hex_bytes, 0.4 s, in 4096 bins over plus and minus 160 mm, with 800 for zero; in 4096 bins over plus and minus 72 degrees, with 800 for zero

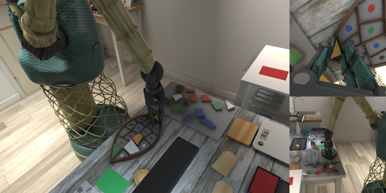R -10 623 586, 1 100 0, -99 1 -11, 26. Camera 668, -6 65 75, 100 10 0

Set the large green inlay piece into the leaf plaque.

7485D975C7F77FA81C69D
